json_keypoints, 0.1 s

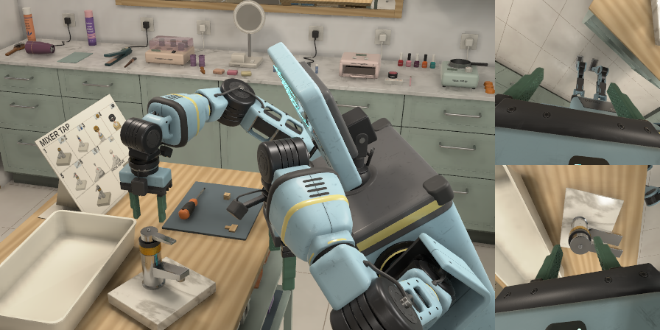R 566 -168 1084, 0 -1 -100, -91 41 -1, 55. L 325 209 1182, 0 0 -100, 0 -100 0, 110. Base. Camera 516 1082 1825, -13 -89 -45, -99 16 -1
{"right": {"points": [565.8, -166.6, 1204.3, 599.7, -183.7, 1084.5, 531.7, -153.0, 1084.1]}, "left": {"points": [324.6, 209.0, 1301.8, 324.6, 143.7, 1181.9, 324.6, 273.7, 1181.6]}, "base": [0.0, 0.0, 0.000]}

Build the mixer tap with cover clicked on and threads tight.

{"right": {"points": [555.1, -207.4, 1209.1, 586.6, -229.6, 1089.5, 518.7, -198.9, 1089.1]}, "left": {"points": [324.5, 208.2, 1301.9, 324.4, 142.9, 1182.1, 324.4, 272.9, 1181.8]}, "base": [0.1, 0.1, 0.000]}
